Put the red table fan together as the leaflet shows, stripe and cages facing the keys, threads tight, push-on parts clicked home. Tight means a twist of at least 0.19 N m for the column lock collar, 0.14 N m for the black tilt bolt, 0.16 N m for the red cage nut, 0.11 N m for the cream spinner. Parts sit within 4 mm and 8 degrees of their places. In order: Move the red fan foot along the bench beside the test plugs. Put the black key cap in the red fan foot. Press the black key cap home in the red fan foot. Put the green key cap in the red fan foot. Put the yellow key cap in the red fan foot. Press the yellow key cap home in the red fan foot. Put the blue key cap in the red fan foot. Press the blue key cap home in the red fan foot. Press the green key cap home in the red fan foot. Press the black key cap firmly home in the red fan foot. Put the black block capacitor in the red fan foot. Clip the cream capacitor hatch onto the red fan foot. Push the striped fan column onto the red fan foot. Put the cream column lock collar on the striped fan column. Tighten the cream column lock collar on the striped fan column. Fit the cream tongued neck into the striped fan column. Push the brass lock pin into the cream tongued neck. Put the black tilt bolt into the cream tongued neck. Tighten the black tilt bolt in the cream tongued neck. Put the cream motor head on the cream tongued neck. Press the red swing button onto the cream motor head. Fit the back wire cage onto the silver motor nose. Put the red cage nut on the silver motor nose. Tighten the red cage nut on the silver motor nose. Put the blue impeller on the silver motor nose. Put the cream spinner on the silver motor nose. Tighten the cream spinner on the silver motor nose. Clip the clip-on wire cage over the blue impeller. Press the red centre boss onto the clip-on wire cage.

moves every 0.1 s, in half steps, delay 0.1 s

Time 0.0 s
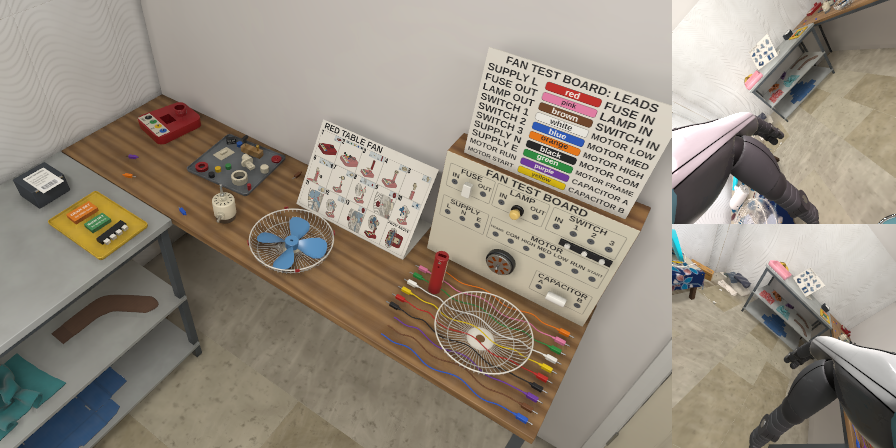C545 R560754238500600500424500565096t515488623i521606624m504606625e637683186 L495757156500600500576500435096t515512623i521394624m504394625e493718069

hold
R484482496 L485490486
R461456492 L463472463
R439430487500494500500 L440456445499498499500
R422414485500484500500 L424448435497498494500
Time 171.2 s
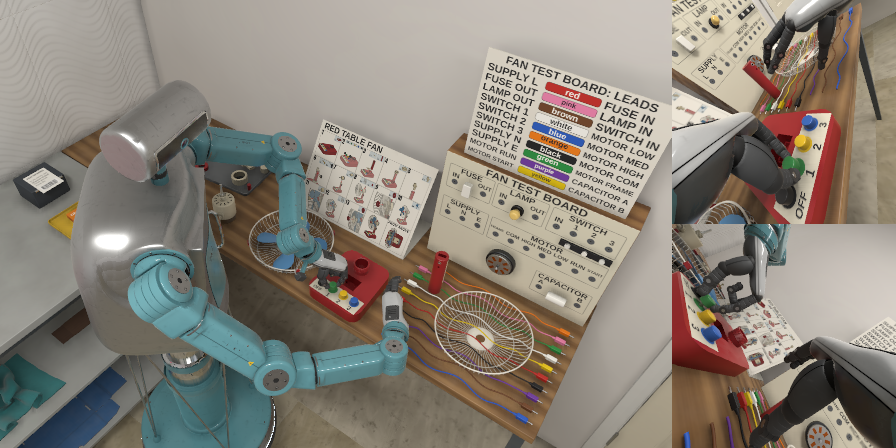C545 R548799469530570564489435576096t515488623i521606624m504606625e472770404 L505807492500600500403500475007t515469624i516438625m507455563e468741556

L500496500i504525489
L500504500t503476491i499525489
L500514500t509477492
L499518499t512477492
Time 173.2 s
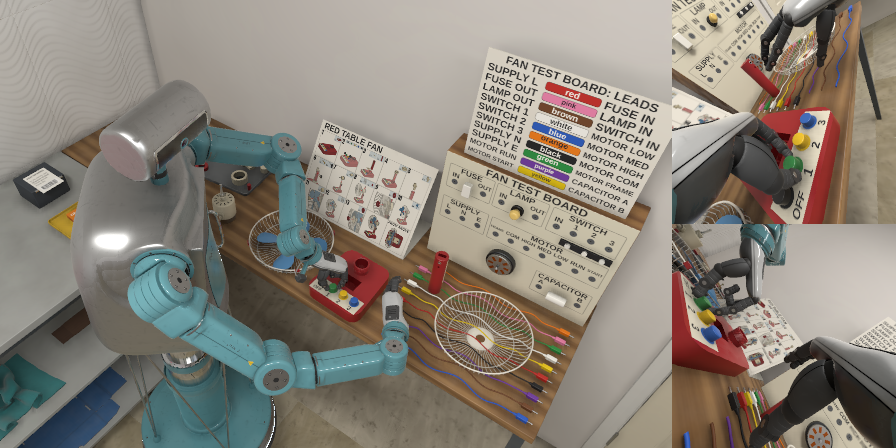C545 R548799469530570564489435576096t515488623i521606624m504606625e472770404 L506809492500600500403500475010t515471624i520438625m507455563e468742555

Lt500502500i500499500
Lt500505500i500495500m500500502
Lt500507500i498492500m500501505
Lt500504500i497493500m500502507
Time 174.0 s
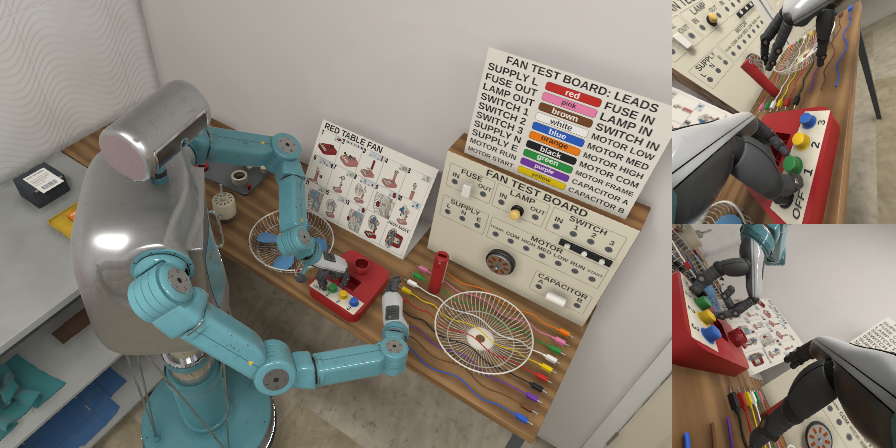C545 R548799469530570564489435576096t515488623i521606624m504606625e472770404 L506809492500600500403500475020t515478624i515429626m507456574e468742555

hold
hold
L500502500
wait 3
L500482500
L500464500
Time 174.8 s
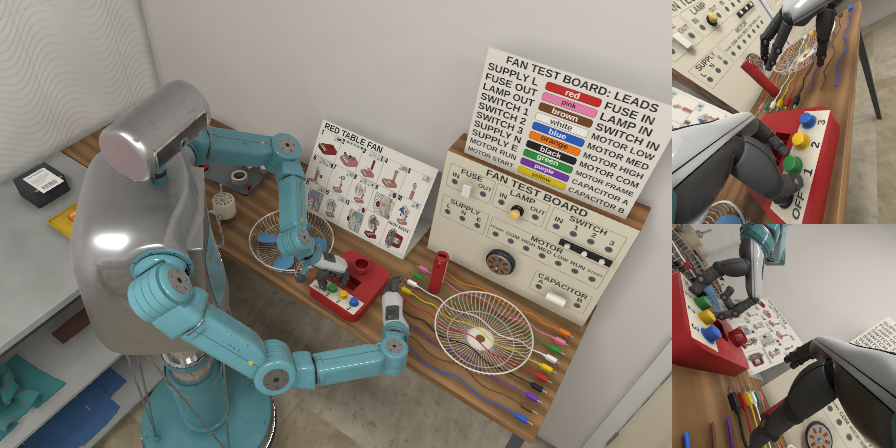C545 R548799469530570564489435576096t515488623i521606624m504606625e472770404 L505808492500600500403500475020t515478624i515429626m507456574e468742556

L511468502502500491500
L519482503504500484500
L520494505505500483500
L519500503504500484500
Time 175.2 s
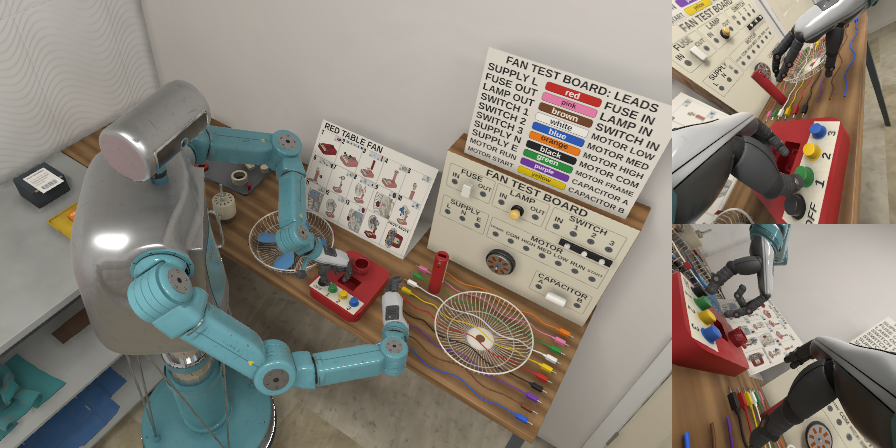C545 R548799469530570564489435576096t515488623i521606624m504606625e472770404 L509803493509600502403509475020t515478624i515429626m507456574e468740556

L513502501502500489500
L507502501
hold
hold
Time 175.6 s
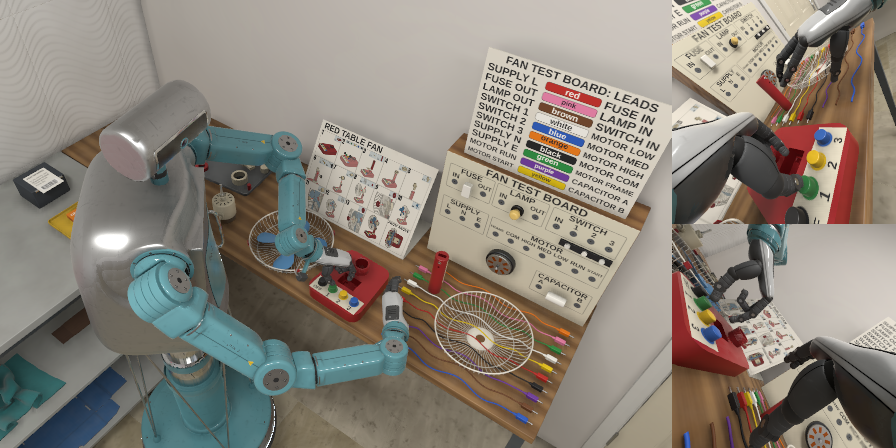C545 R548799469530570564489435576096t515488623i521606624m504606625e472770404 L511804493514599503404514476020t515478624i515429626m507456574e468741555

hold
L500506500501500499500e503498497
L500512500e503500494
L501514499
L500516500
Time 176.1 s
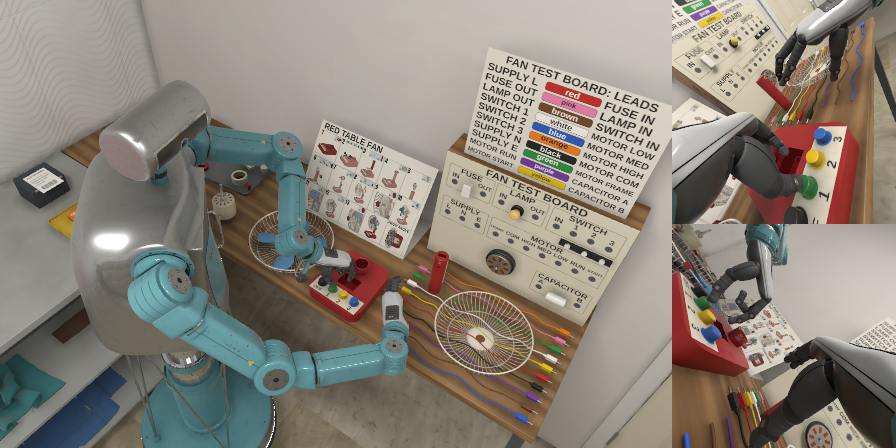C545 R548799469530570564489435576096t515488623i521606624m504606625e472770404 L511804493515599504404515476020t514478624i515429626m507456574e469740555

L500518500
Lt502500501
Lt503500501
hold
Lt504501501
L501520501
L503522500t505501501
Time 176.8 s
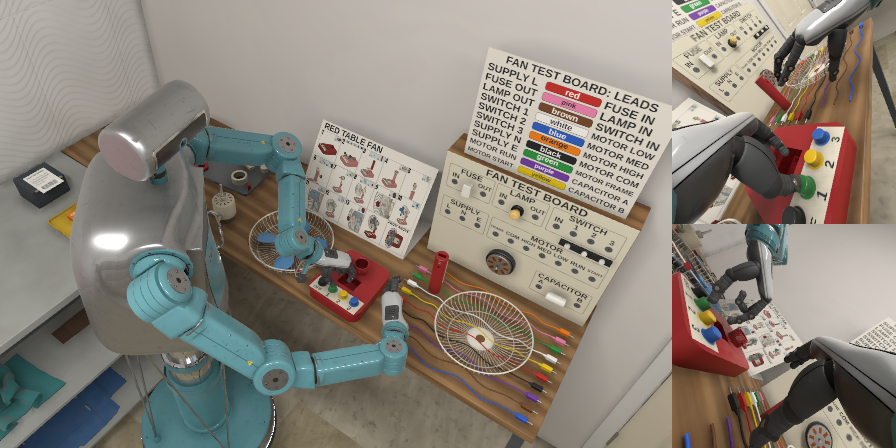C545 R548799470530570564489435576096t515488623i521606624m504606625e472770404 L511805492514599503404514476019t513476624i515429626m507456574e469740554

hold
L503522503t506501501
hold
L502522504t507502502
hold
L500522503t508502501
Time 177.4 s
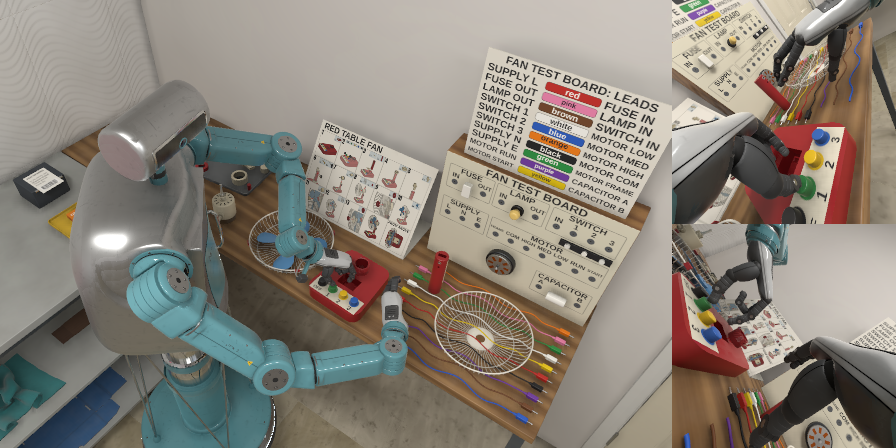C545 R548799470530570564489435576096t515488623i521606624m504606625e472770404 L511804493514599503404514476019t514477625i515429626m507456574e469740555

L499524501
L499524499
Lt508502501
L501522499
L503522500t509503501
hold
Lt509503501
hold
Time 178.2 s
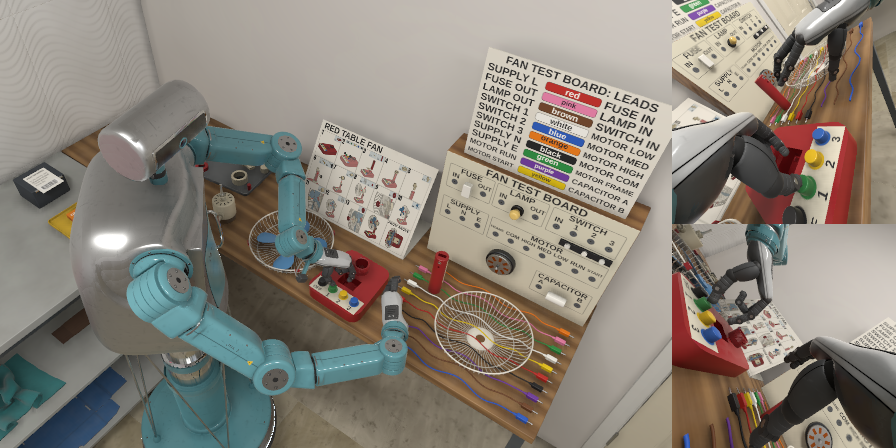C545 R548799470530570564489435576096t515488623i521606624m504606625e472770404 L511804493514599503404514476019t514477624i515429626m507456574e469740555

Lt510503501
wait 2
L499508499500498500500t510503501
L494496500499498501500
L487494496498500509500
L477496495496500516500t498500500
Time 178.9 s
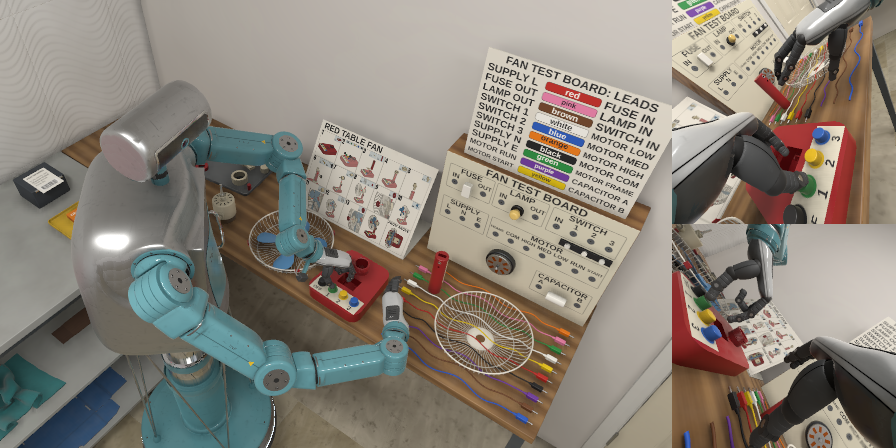C545 R548799469530570564489435576096t515488623i521606624m504606625e472770404 L510804492510599502404510476021t523479625i515429626m507456574e469740555

L477506495495500517500t493498500
L484514496496498513500t493498499
L493518499499500507500t495499499e500502497
L496520499e501502496
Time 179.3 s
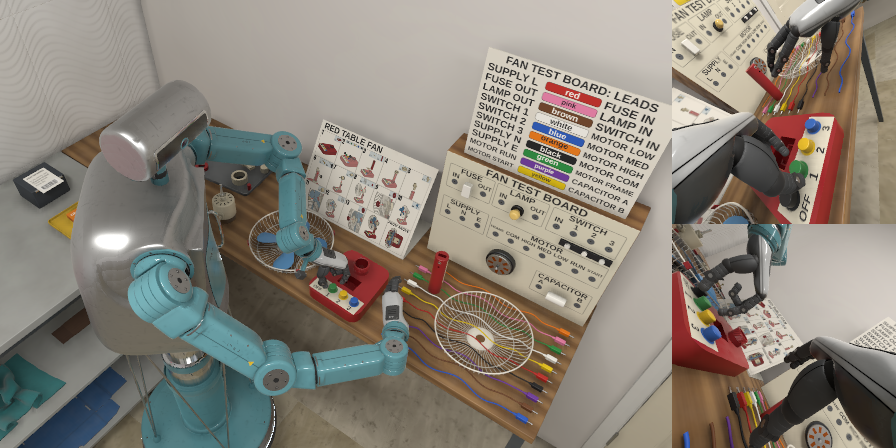C545 R548799469530570564489435576096t515488623i521606624m504606625e472770404 L506806492500600500403500475019t516477625i515429626m507456574e468741556

L499516499t499500500
L500510500
hold
hold
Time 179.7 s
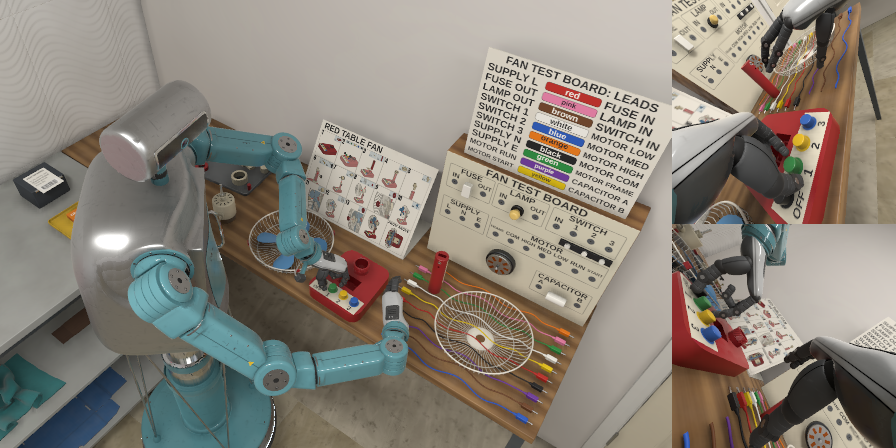C545 R548799469530570564489435576096t515488623i521606624m504606625e472770404 L505808492500600500403500476020t515477625i515429626m507456574e468742555

hold
Lt500495500i500506500
hold
Lt500495500i500506500
Lt499495500i500506500
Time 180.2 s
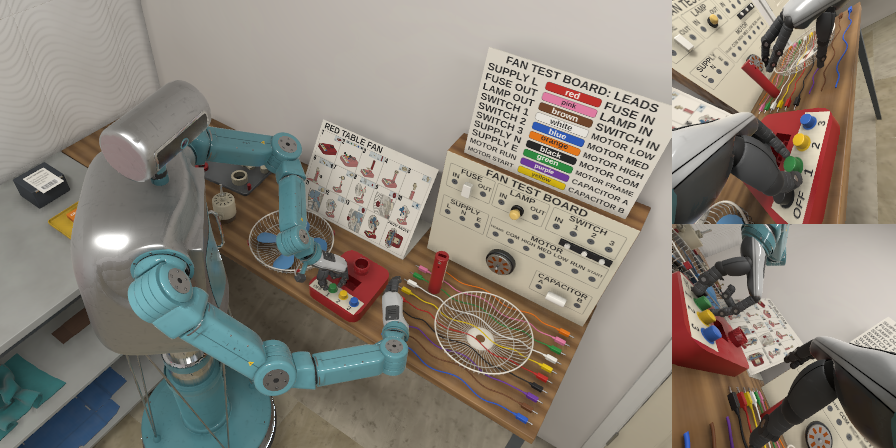C545 R548799469530570564489435576096t515488623i521606624m504606625e472770404 L505808492500600500403500476012t516473625i515435626m507456574e468742555

Lt499495500i500506500
Lt500495500i500502500
Lt501496499i501506498
Lt501491497i502512496m500500498
Lt502485495i503517494m500500497
Li503517494m500500497
Lt501484495m500500497
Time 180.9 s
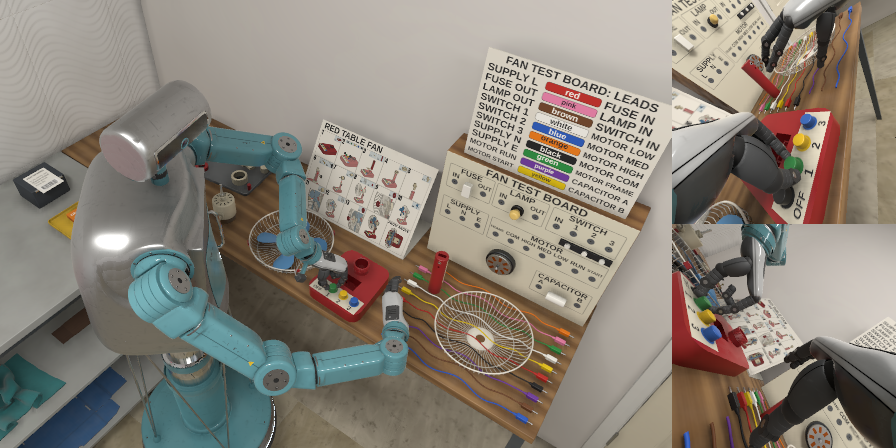C545 R548799470530570564489435576096t515488623i521606624m504606625e472770404 L505808492500600500403500476007t515469624i516438626m507456571e468742555

Lm500500497
Lm500500497
Li502517494m500500497
hold
L500498500m500500497
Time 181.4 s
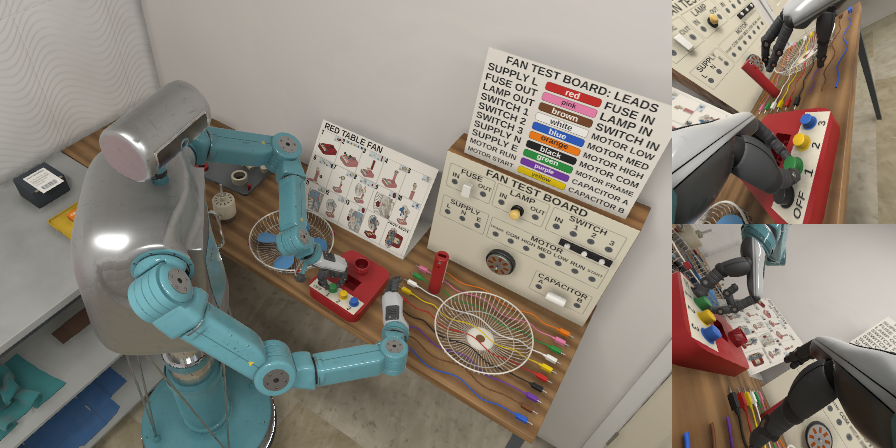C545 R548799469530570564489435576096t515488623i521606624m504606625e472770404 L505808492500600500403500476007t515469624i515438625m507456567e468742555

L500494500
L500488500t502485495m500500497
L500482500
L499482499
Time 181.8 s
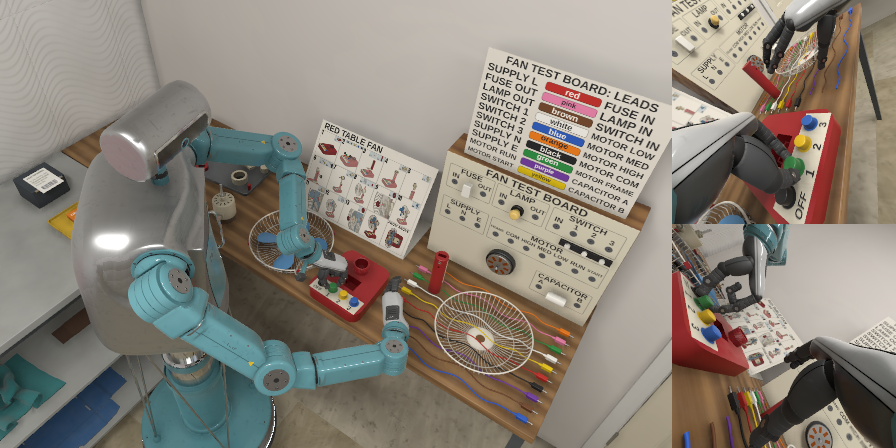C545 R548799469530570564489435576096t515488623i521606624m504606625e472770404 L505806492500600500403500476007t515470624i515438625m507456563e468741556

L500484500
L500486500
L500490500
hold
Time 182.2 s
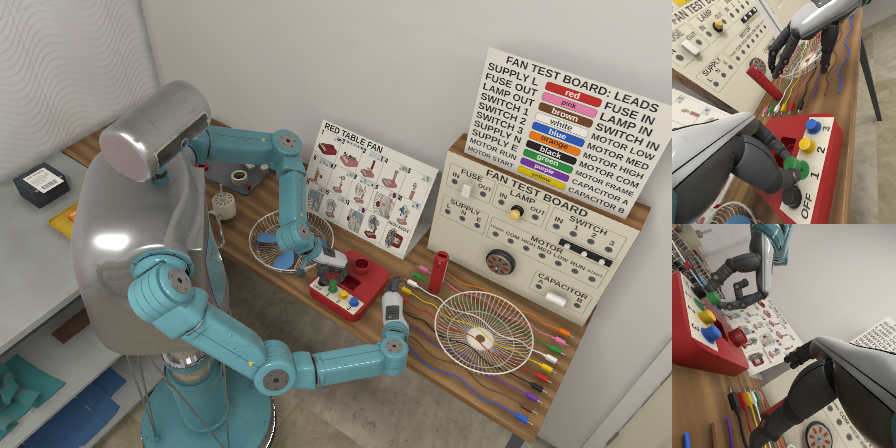C545 R548799469530570564489435576096t515488623i521606624m504606625e472770404 L505803492500600500403500475007t515470624i515438625m507456563e469739556

hold
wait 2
L500512500
L501522501
L501524501
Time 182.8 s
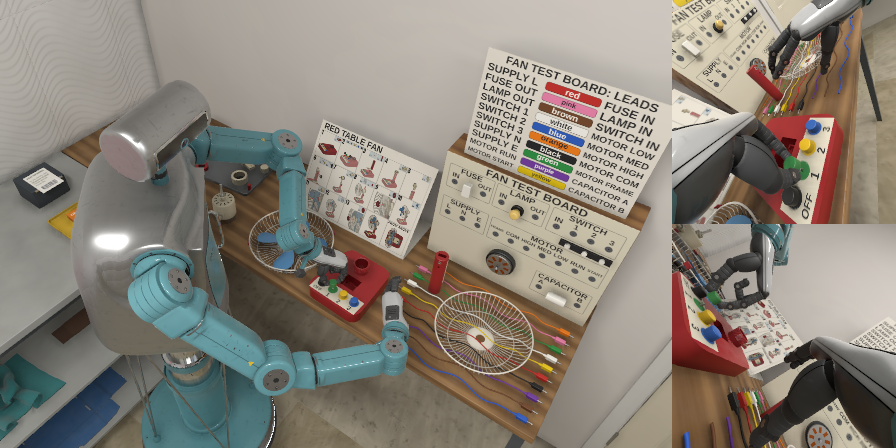C545 R548799469530570564489435576096t515488623i521606624m504606625e472770404 L505805492500600500403500476007t515470624i515438625m507456563e468741556

L500518500
hold
L500502500
hold
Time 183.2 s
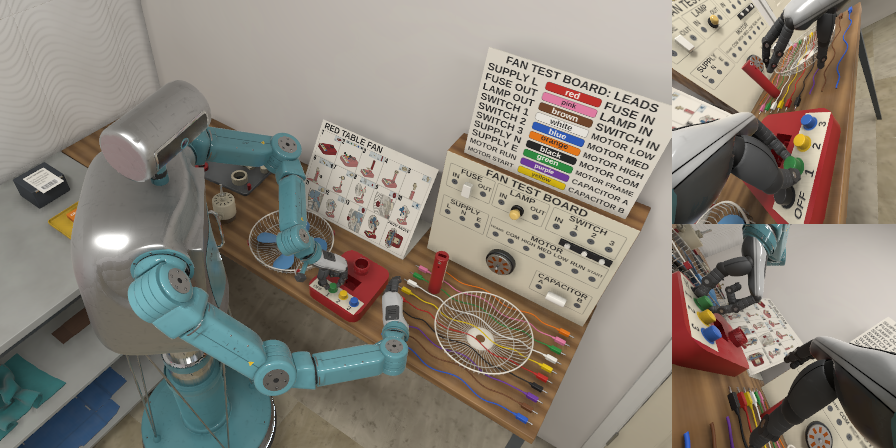C545 R548799469530570564489435576096t515488623i521606624m504606625e472770404 L505808492500600500403500476007t515469624i515438625m507456563e468742556

hold
hold
L499500501t501488497i502513496m500499500
Lt500496499i500504499
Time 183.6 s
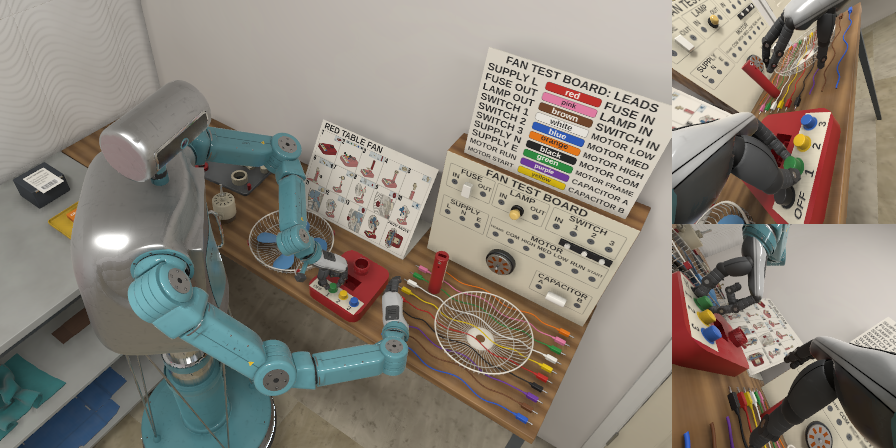C545 R548799469530570564489435576096t515488623i521606624m504606625e472770404 L505808492500600500403500476007t515470624i515438625m507456563e468742556

Lt500501500i500499500m500501500
Lt500501500i500499500m500501500
Lt500502500i500499500
Lt500502500i500498500
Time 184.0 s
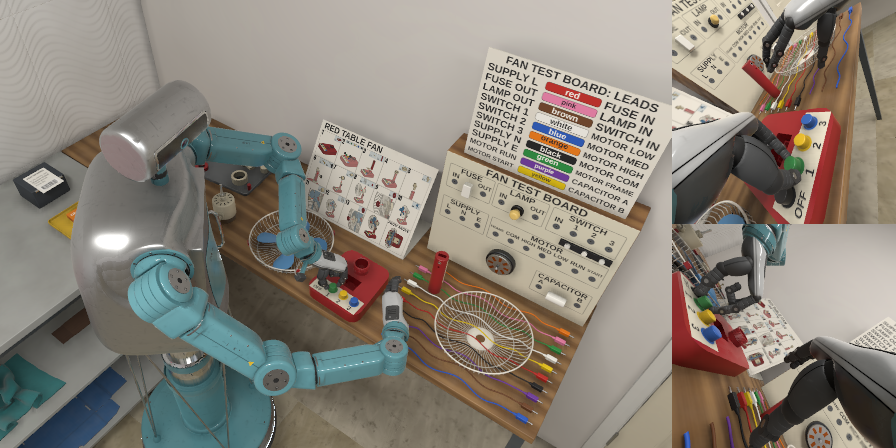C545 R548799469530570564489435576096t515488623i521606624m504606625e472770404 L505808492500600500403500476010t515471624i515436626m507456563e468742556

Lt500505500i500494500m500500502
Lt500505500i500493500m500500504
Lm499500508
Li500498500m499501507
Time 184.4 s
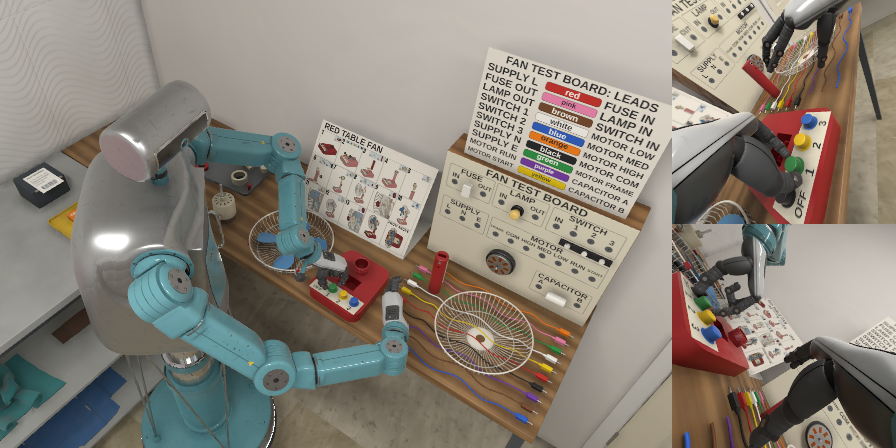C545 R548799469530570564489435576096t515488623i521606624m504606625e472770404 L505808492500600500403500476018t515476624i515430626m507456566e468742556

Lm499500506
Lm500500502
Lm500499502
hold
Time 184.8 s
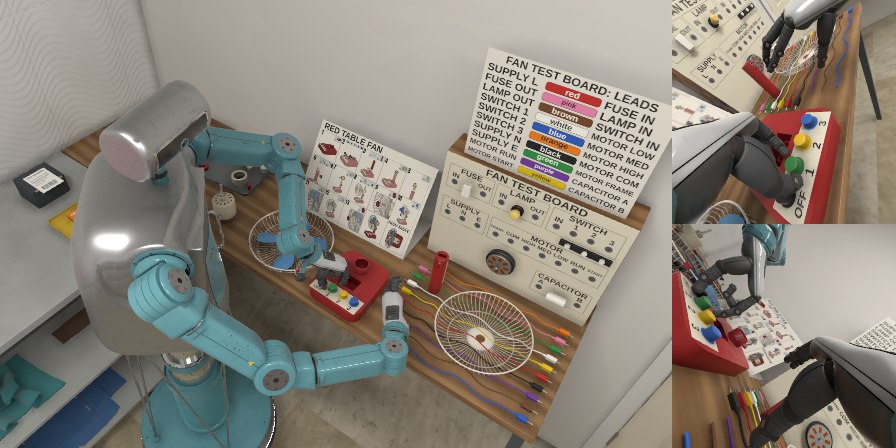C545 R548799469530570564489435576096t515488623i521606624m504606625e472770404 L505808492500600500403500476019t515477624i515429626m506457573e468742556

hold
L500482500m500500501
L503466500500500497500e506478503
L513474504502500489500
L521492506505500483500
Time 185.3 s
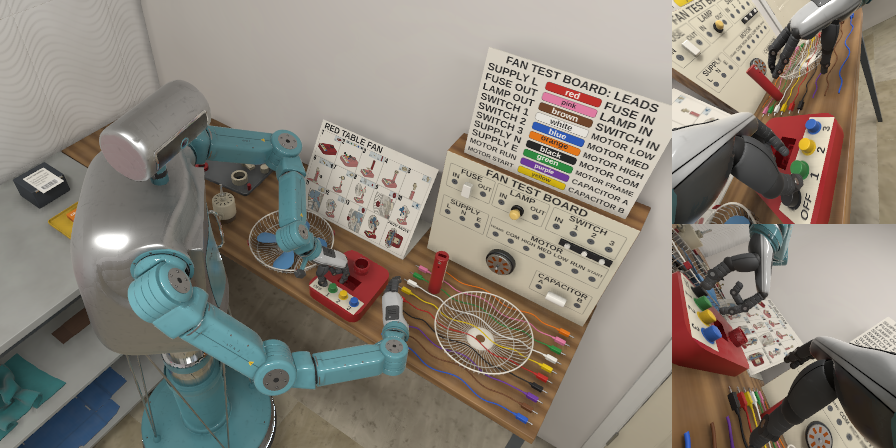C545 R548799469530570564489435576096t515488623i521606624m504606625e472770404 L507803492504600501403504476019t515477624i515429626m506457574e468739556

L521502506505500483500
L517502505504500487500
L511502502502500491500
hold
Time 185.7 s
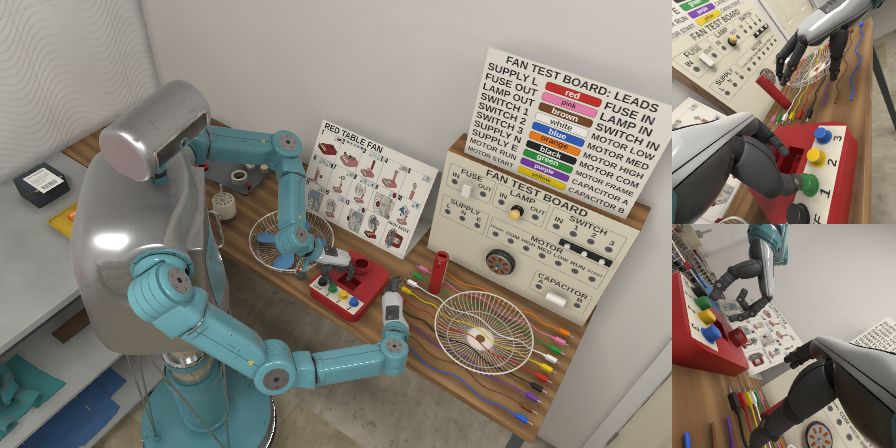C545 R548799470530570564489435576096t515488623i521606624m504606625e472770404 L511803493514599504404514476019t515477624i515429626m506457574e469740555

L503500500500498497500
L501500501
L500500500500500500500
hold
L500500500
hold
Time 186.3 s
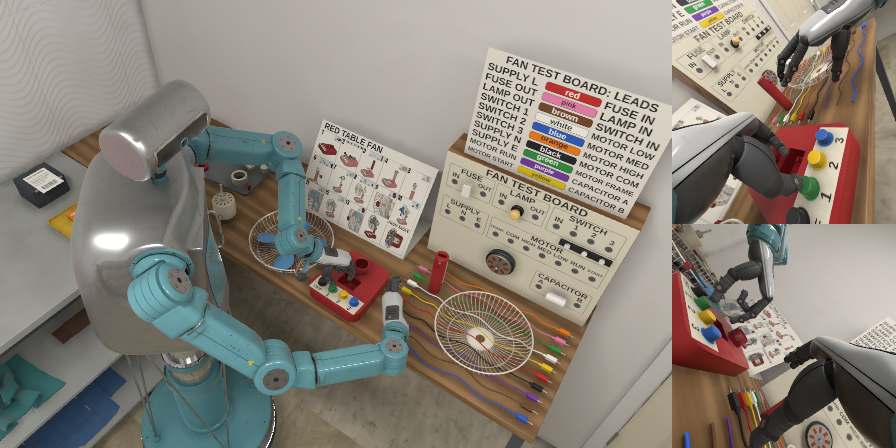C545 R548799469530570564489435576096t515488623i521606624m504606625e472770404 L511804493515599504404515475019t515477624i515429626m506457574e468740555

hold
L500506500
L500512500
L500514500
L500516500
L500516500
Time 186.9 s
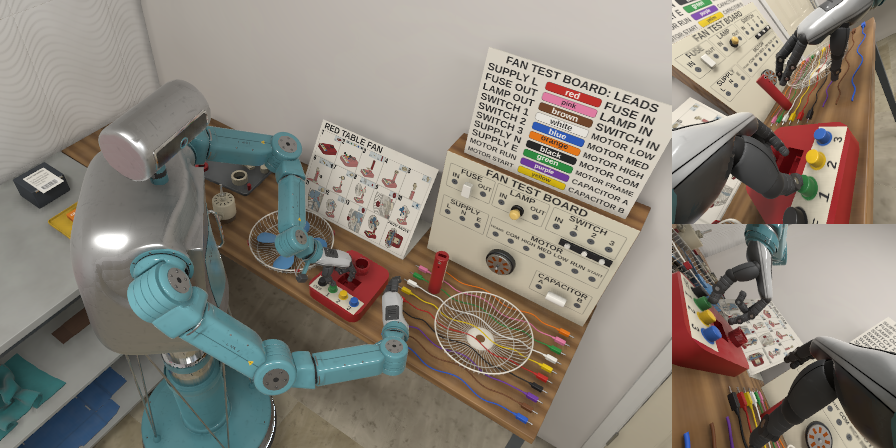C545 R548799469530570564489435576096t515488623i521606624m504606625e472770404 L511805493515599503404515475018t515476624i515429626m506457574e468741555

hold
Lt501502501
hold
L499512504t502503501
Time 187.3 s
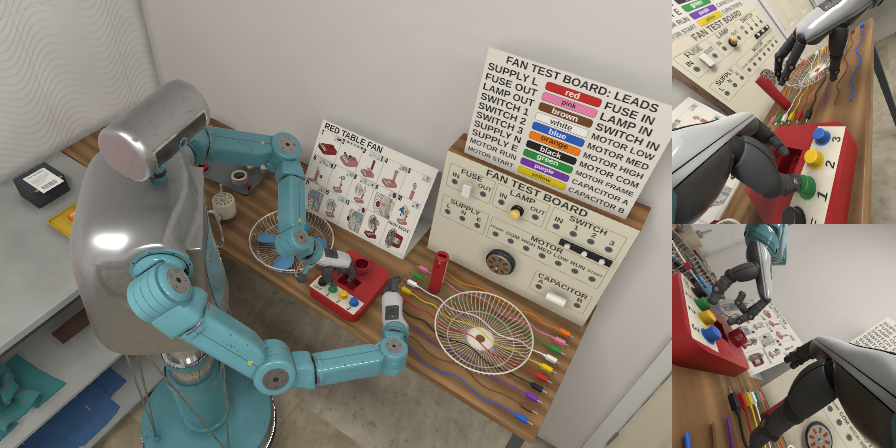C545 R548799469530570564489435576096t515488623i521606624m504606625e472770404 L511805493514599503404515476018t514476624i515429626m506457574e468741555

L492502506501500501500
L481492509500500506500e500490511
L465490511498500511500t500504501e498488520
L454496518495500514500t500501500e491494527
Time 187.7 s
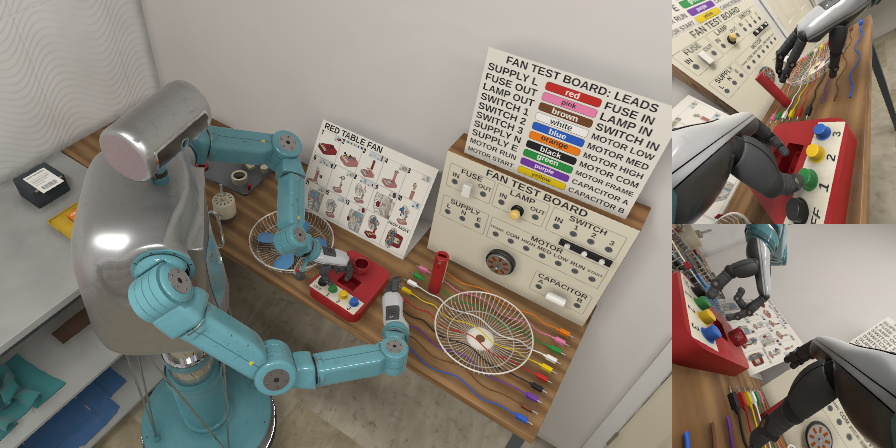C545 R548799469530570564489435576096t515488623i521606624m504606625e472770404 L507804494510600502404510476020t516478625i515429626m506457574e468740558

L454504520496500516500t499499500
L460510517498500514500
L476518508
L492522503
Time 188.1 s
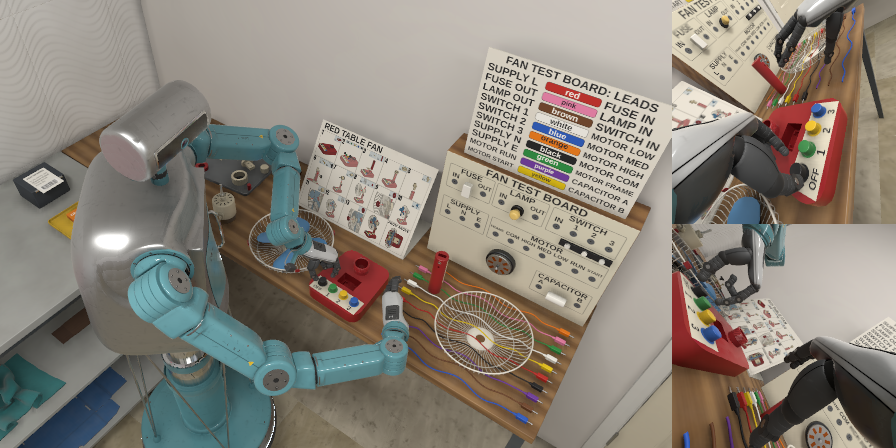C545 R548799469530570564489435576096t515488623i521606624m504606625e472770404 L498806498501600500403501475020t515478625i515429626m506457574e465741562

L500518500499500501500
L500510500
L500504500
hold
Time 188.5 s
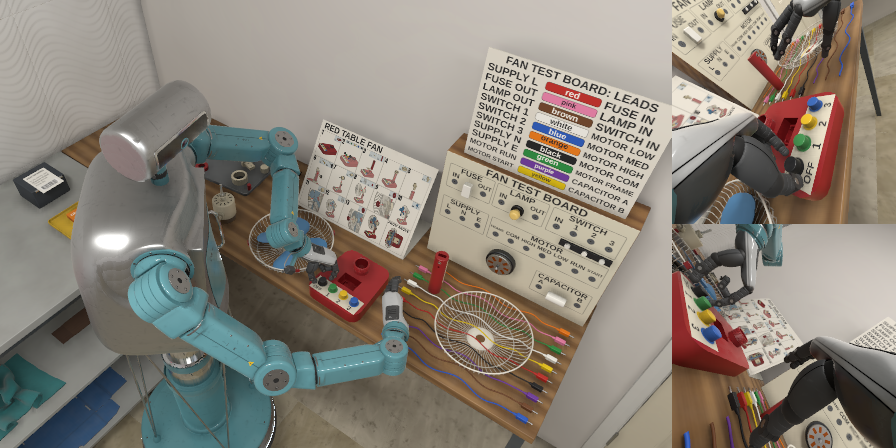C545 R548799469530570564489435576096t515488623i521606624m504606625e472770404 L498808498500600500403500475019t515477625i515429626m506457574e465742562

hold
Lt500496500i500505500
Lt500494500i500507500
Lt500494500i500507500
Lt500495500i500507500
